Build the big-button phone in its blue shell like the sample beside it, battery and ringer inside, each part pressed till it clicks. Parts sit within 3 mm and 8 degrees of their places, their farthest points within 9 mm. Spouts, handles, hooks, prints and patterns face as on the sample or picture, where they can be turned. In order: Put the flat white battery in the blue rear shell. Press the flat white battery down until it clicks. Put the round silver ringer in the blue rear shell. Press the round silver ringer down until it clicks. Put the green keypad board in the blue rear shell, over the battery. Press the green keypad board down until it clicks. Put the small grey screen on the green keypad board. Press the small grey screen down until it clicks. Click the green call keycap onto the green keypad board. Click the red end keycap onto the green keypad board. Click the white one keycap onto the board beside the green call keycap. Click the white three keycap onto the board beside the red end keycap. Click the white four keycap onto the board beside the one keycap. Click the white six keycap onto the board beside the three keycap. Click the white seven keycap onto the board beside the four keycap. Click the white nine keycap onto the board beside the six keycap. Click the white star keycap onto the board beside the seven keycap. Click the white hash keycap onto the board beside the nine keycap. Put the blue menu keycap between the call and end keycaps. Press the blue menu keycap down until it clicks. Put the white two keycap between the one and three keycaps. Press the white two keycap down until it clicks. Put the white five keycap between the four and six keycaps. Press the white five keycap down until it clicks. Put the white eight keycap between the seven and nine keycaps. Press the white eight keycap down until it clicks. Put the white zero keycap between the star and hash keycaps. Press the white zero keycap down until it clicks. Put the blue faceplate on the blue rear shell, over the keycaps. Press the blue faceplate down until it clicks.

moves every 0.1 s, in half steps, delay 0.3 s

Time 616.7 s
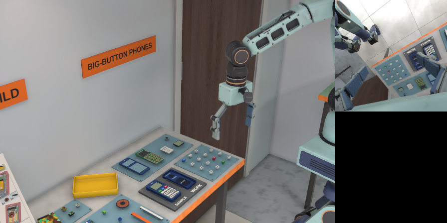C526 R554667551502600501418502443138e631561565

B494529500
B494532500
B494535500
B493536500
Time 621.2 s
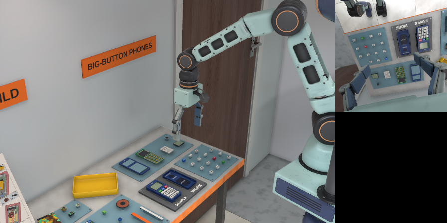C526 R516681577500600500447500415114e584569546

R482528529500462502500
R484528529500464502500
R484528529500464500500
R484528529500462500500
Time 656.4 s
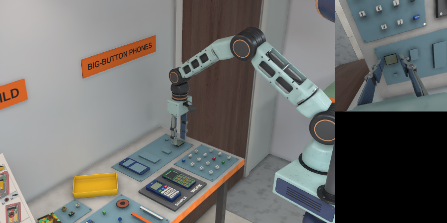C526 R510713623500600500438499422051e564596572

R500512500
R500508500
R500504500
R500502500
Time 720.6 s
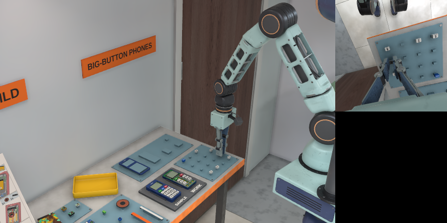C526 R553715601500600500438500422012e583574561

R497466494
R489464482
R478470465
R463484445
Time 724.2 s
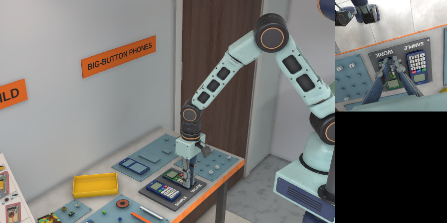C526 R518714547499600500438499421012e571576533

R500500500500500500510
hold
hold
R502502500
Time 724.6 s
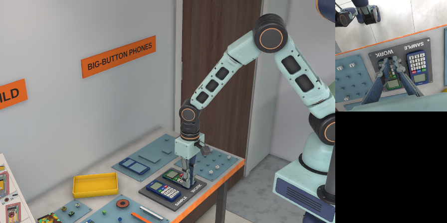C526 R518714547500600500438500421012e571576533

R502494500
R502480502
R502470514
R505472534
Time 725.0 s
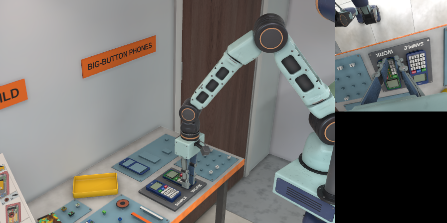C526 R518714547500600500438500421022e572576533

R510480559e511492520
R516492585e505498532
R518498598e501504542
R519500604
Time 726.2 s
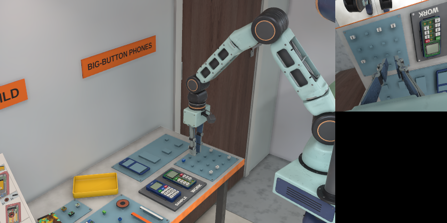C526 R527708596500600499438499421022e575577557

R502526514
R501520504
R502516500
R500510500
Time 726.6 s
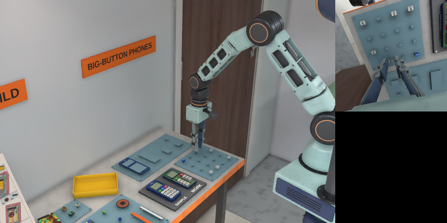C526 R529713606500600499438499421022e573581563

hold
hold
hold
R500500500500500500478
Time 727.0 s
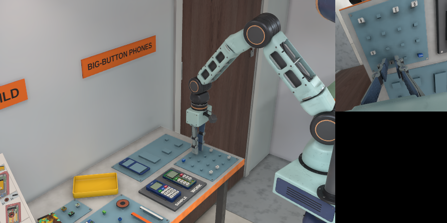C526 R529716606500600500438500421022e572582563

hold
hold
hold
hold
hold
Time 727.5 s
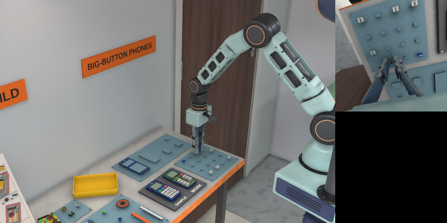C526 R529716606500600500438500421013e572582563

R500490500
R500472498
R500464488
R497466470
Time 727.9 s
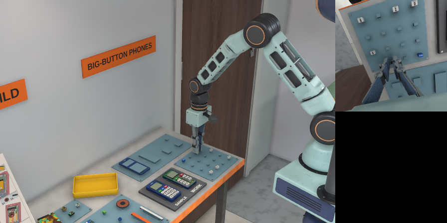C526 R529715606500600500438500421012e573582563

R493476446
R490488423
R488498411
R487502407
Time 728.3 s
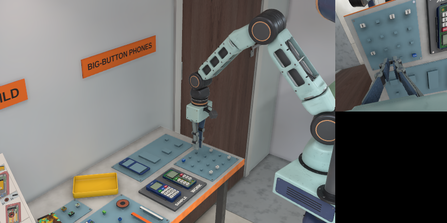C526 R528708599500600500438500421012e576577557

R489502409
R489500409
R489500407
R489500407
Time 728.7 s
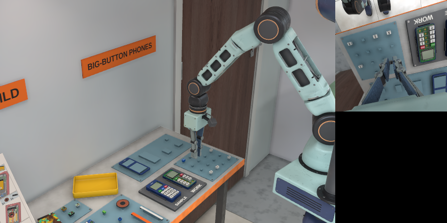C526 R526708580500600500438500421012e577574548

R491502416
R491508433
R495514454
R498516474
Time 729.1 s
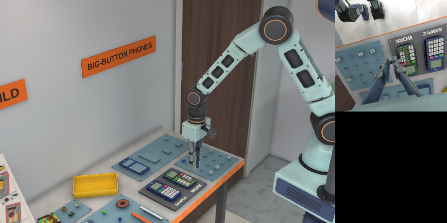C526 R523708560500600500438500421012e577572539

R498512488
R499508496
hold
R500502500
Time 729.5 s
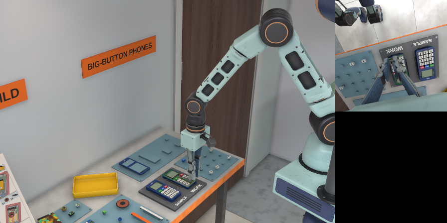C526 R523711553500600500438500421012e575573536

hold
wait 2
R500504502
R501508504
R500510502
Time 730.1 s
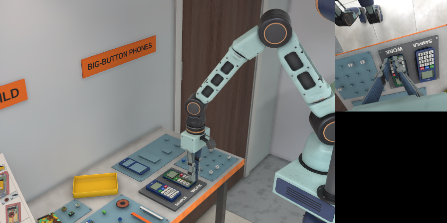C526 R523712553500600500438500421012e575573536

R500512500e491506495
R500514500e489508494
R500516500
R500524500
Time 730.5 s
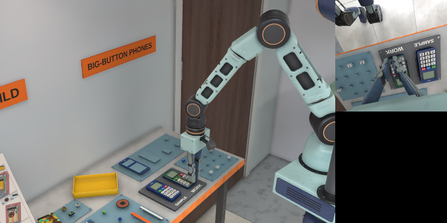C526 R523714553500600500438500421012e574574536

R502532500
R502534500
hold
R500520500
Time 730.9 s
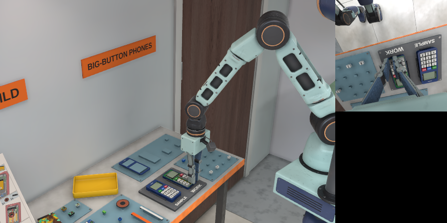C526 R523714553499600500438499421012e573575536

R500506500
R500502500
hold
hold
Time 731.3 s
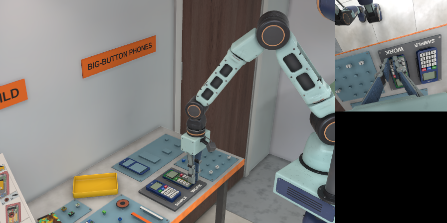C526 R522714553500600500438500421012e573575536

R500502500500500500510
hold
hold
hold
hold
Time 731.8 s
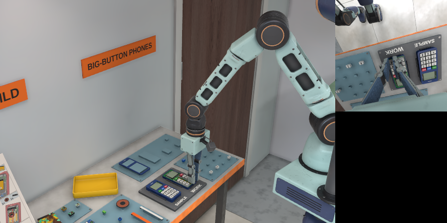C526 R522714553500600500438499421017e573575536

hold
R500494500
R500480502
R498470512
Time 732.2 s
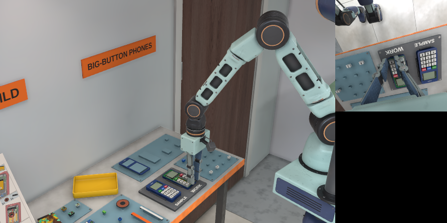C526 R522714554499600500438499421022e573575536

R493472532
R485482559
R480492586
R477498599
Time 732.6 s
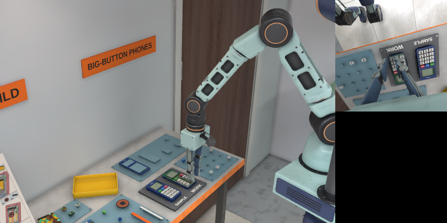C526 R522709556500600500438500421022e576573537

R478500603
R480506592
R483514572
R487522547
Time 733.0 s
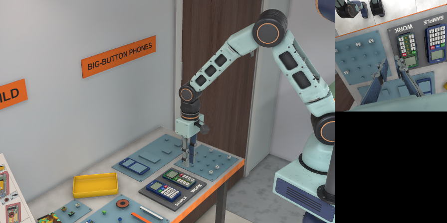C526 R517708577500600499438499421022e572577546

R493526530
R498526514
R499520504
R500516500
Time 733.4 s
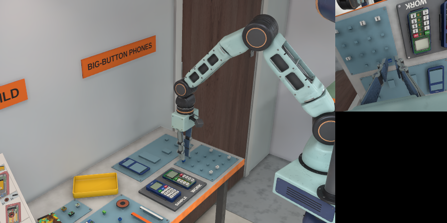C526 R515712589500600499438499421022e568582553

R500510500
hold
hold
R500500500500500500487
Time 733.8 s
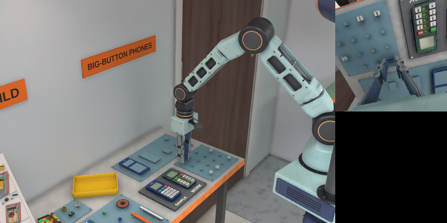C526 R514716589500600500438499421022e566584554

hold
hold
hold
hold
hold
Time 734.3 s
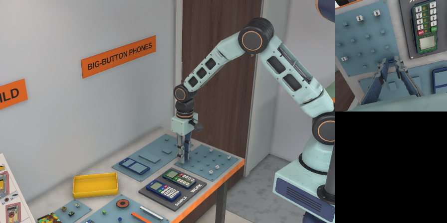C526 R514716589500600500438499421013e566584554

R500498500500500500496
R500482500
R499466496
R497462480
R494472461
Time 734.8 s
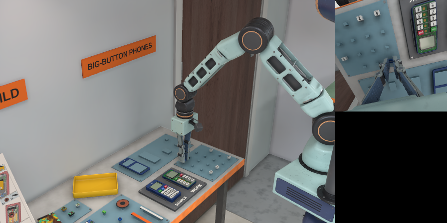C526 R514714589500600500438499421012e567583554

R488484437
R485496421
R486500413
R487502417
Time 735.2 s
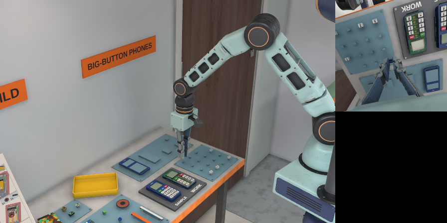C526 R513708581500600500438499421012e570579549

R489506429
R489510447
R495514466
R497514480
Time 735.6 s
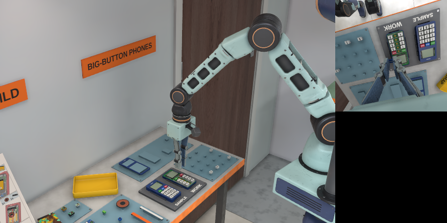C526 R510708564500600500438500421012e569578540

R499512492
R500508498
hold
hold
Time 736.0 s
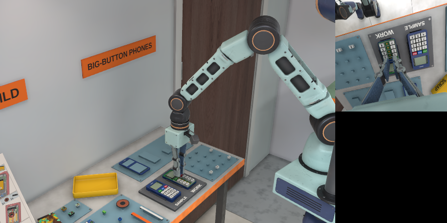C526 R509711558500600500438500421012e568579538

hold
R500504502
R500506502
R500506502
R500506500
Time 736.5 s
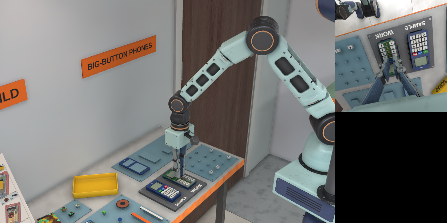C526 R509712559500600500438500421012e567579538

hold
hold
R500500500
hold
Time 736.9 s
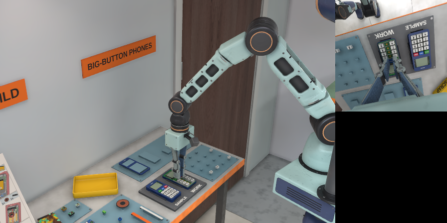C526 R509713559500600500438500421012e567580539

hold
R500500500500500500516
hold
hold
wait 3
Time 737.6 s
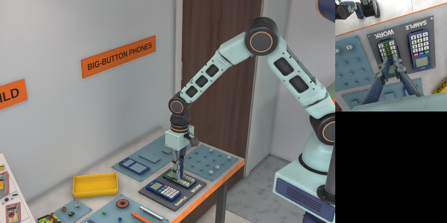C526 R509713559500600500438499421024e567580539

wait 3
R500500500
R500498500
R500496500
hold
R500498500
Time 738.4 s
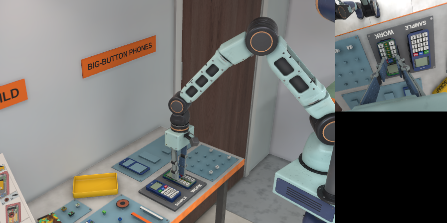C526 R509713559500600500438500421028e567580539

hold
hold
R500500500500500500472
hold
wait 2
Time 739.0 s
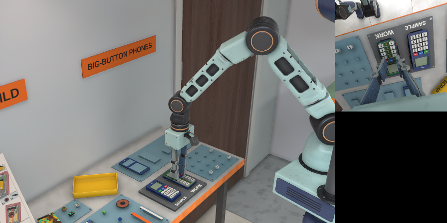C526 R509712559500600500438500421028e567579538

hold
hold
R500502502
R500504502
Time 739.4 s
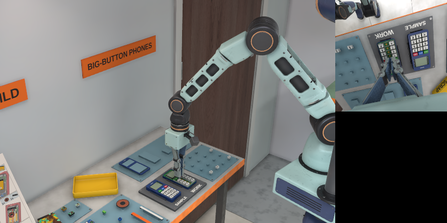C526 R509712559500600500438500421000e567579538

R500512502
R502522500
R502526498
R502534498
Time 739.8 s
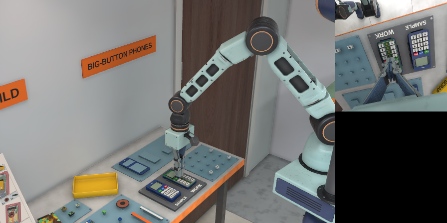C526 R509713559500600500438500421000e567580539

R502538498
R502540498
R502528500
R500506500e498502490
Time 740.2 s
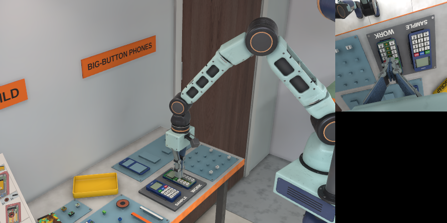C526 R509714559499600500438499421000e566580539

R500494500e502498489
R500494500e503496495
R500494500
hold
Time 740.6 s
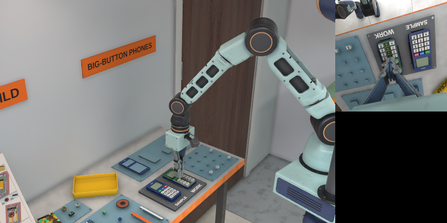C526 R509714559500600499438499421000e566580538

hold
R500488500500500500522
R504478501
R518476509
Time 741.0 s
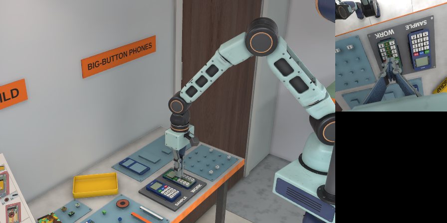C526 R509713559500600500438500421000e567580538

R537484518
R558490531
R573496539
R580500542
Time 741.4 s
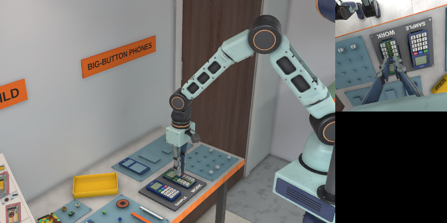C526 R512709560500600500438500421022e571576538

R584500541
R584500541
R577500540
R564508534
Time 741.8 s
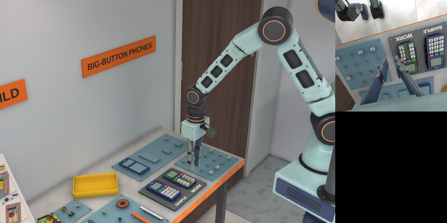C526 R528708568499600499438499421022e580571543

R551518524
R531526515
R518528509
R507524505
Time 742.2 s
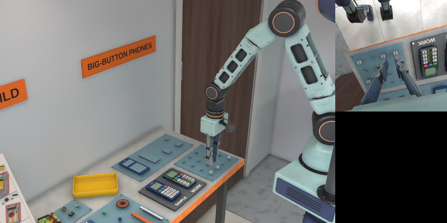C526 R543709576499600499438499421022e586568547

R502518502
R498510498
R498506498
hold
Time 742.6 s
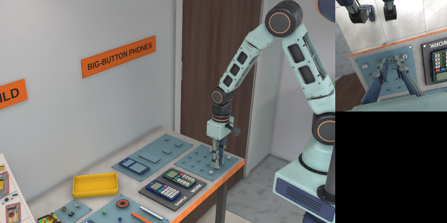C526 R547714578500600499438499421022e583570550

hold
hold
R500500500500500500487
hold
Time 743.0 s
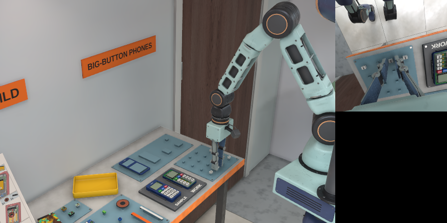C526 R546716578500600500438500421022e582571550

hold
hold
hold
R500500500500500500495
R500490500500500500504
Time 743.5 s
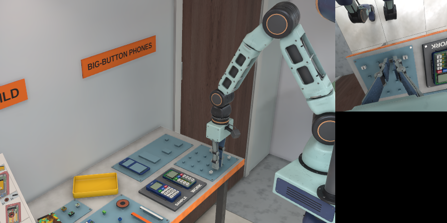C526 R546716578500600500438500421012e582571550

R500474500
R491464493
R475466486
R455478475
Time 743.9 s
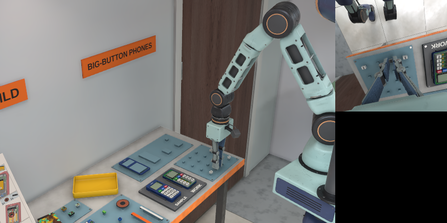C526 R546714578500600500438500421012e584569549

R437490464
R426498455
R424502454
R426502453
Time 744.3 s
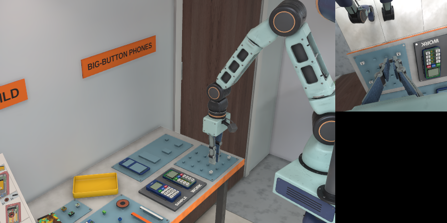C526 R539708574500600500438500421012e584569544

R423500452
R430502457
R446510466
R464514477
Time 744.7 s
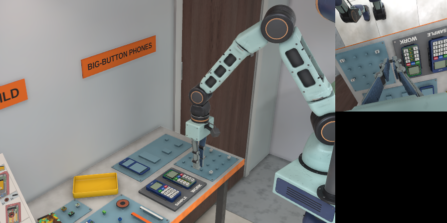C526 R523708564500600500438500421012e575573540

R478514487e480514489
R489512494
R496508499
hold
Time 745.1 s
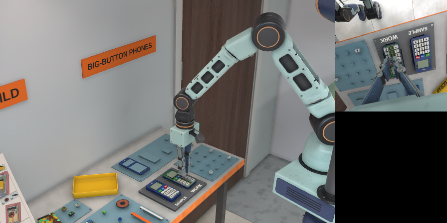C526 R513710557500600500438500421012e570577537

R500502502
hold
R500500500
hold
